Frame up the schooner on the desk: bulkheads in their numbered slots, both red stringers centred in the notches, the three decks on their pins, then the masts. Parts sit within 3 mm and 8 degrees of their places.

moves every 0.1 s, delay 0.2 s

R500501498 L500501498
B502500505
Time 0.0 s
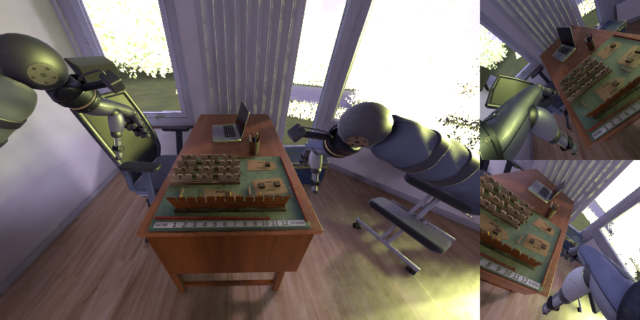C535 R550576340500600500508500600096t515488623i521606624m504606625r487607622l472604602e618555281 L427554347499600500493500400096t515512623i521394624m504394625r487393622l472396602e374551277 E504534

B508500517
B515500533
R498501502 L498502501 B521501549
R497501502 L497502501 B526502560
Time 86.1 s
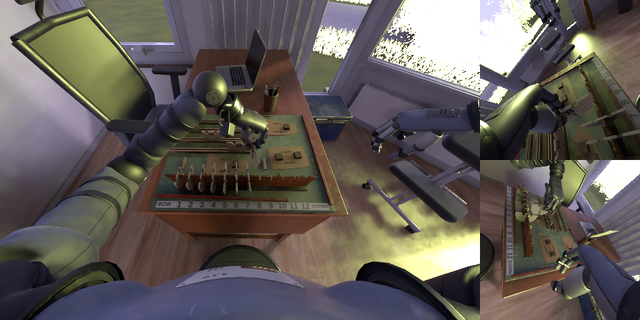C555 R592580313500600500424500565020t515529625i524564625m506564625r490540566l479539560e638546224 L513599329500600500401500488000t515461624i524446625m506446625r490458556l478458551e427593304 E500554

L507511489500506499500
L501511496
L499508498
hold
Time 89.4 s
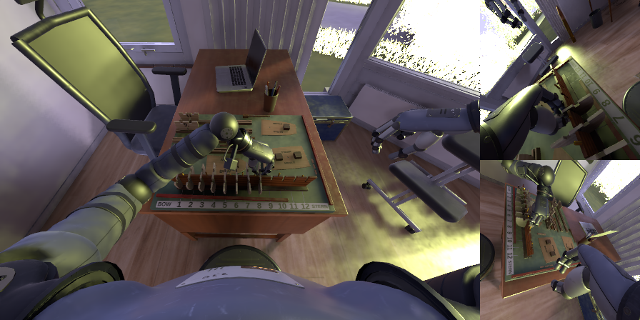C555 R592580313500600500424500565020t515529625i524564625m506564625r490540566l479539560e638546224 L517619322503600497400503501008t515465625i524442625m506442625r490458556l478459551e426603297 E500554

L467480524501482500500r500500504
L457493532500477500500r500501503l500500502
L452501536500474501500r500500502l500500502
L452501537500474501500r500500502
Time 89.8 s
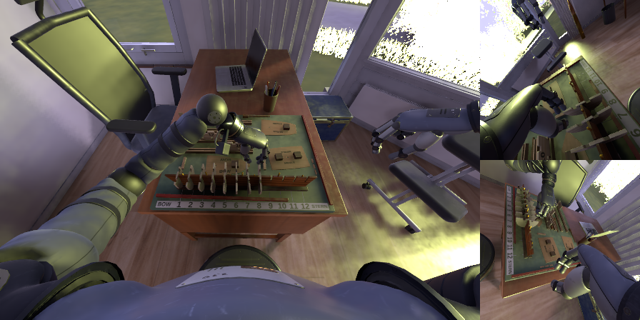C555 R592580313499600500424500565020t515529625i524564625m506564625r490540566l479539560e638546224 L507609331503600499402503481015t515468624i524438625m506438625r490460562l479461556e417599297 E500554

L453501536500474501500r500500502
L453501536500474501500r500500502l501500502
L452501537501474501500r500500502
L452501537501474501500
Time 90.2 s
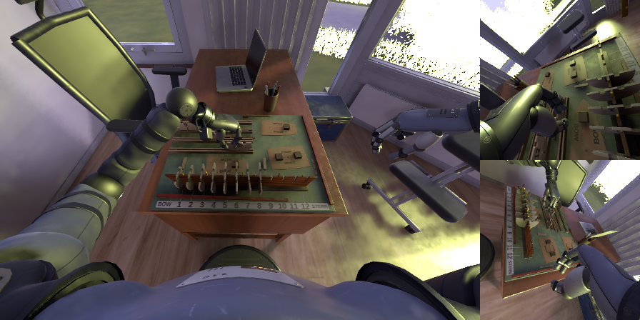C555 R592580313499600500424500565020t515529625i524564625m506564625r490540566l479539560e638546224 L486609347503600499416502445015t515468625i524438625m506438625r490460564l478461557e406597292 E500554

L452500536500474501500l500500501
L453500536500474501500
L453500536500474501500
L453501536500475501500
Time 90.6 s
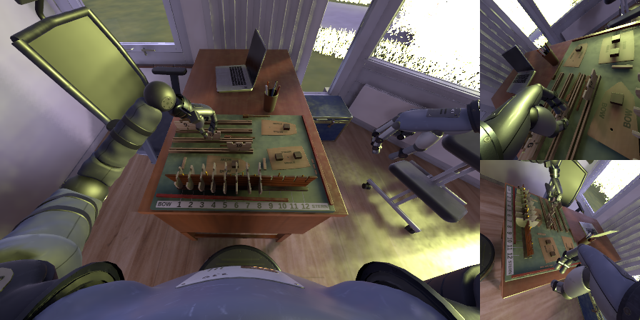C555 R592580313500600500424500565020t515529625i524564625m506564625r490540566l479539560e639546224 L465609363502600500444501417015t515468625i524438625m506438625r490460566l479461559e400594290 E500554

L453500537500475501500
L454502536500475501500
L462508529500479501500
L472515521501484501500
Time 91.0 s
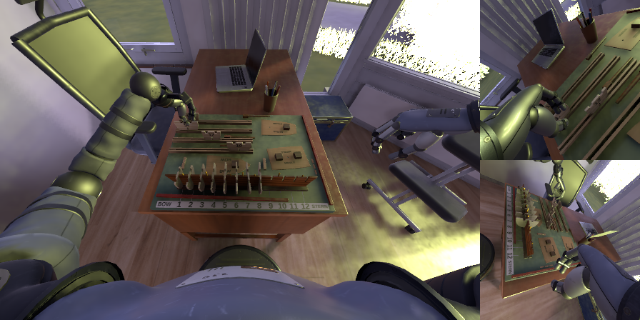C555 R592580313500600500424500565020t515529625i524564625m506564625r490540566l479539560e639546224 L444609380501600499479500402015t515468625i524438625m506438625r490460566l479461559e400591292 E500554

L485518511501491501500
L496516503
L501509499
L501503499
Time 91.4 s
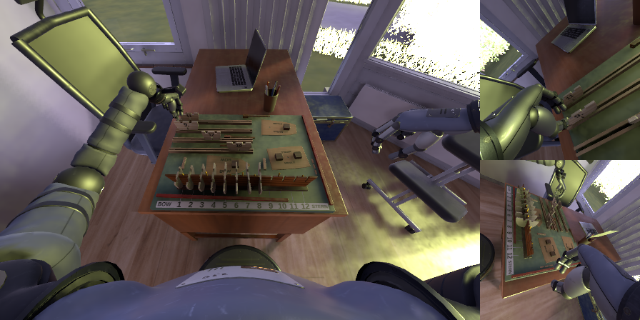C555 R592580313500600500424500565020t515529625i524564625m506564625r490540566l479539560e638546224 L434615388501600500499500400015t515468625i524438625m506438625r490460566l479461559e401592292 E500554

hold
hold
hold
L501506499
L501511499
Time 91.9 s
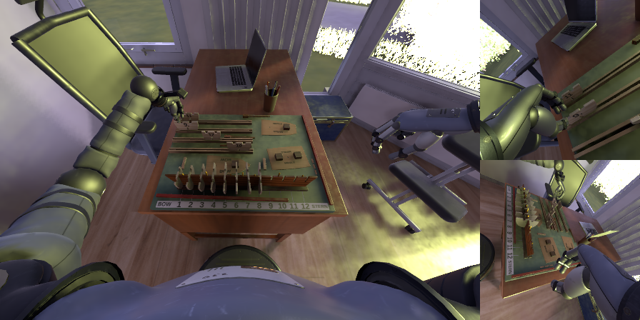C555 R592580313500600500424500565020t515529625i524564625m506564625r490540566l479539560e638546224 L434617388500600500499500400015t515468625i524438625m506438625r490460566l479461559e401592292 E500554

L501516498
L500517498t500495500i500504500m500504500
L500514499m500505500
L500509499t500495500i500505500m500505500
